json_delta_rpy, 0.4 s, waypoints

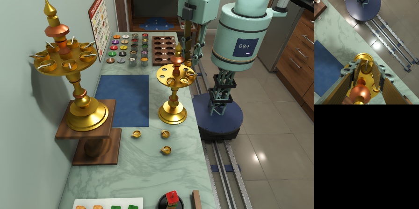R 487 -402 299, 1 1 -100, 77 63 1, 34. Camera 1197 -564 726, -71 2 -70, 3 100 1

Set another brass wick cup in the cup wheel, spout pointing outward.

{"arm": {"position": {"x": -3.5, "y": -6.7, "z": -13.3}, "rotation": {"roll": -0.7, "pitch": 0.3, "yaw": -0.8}, "grip": 0.14}}
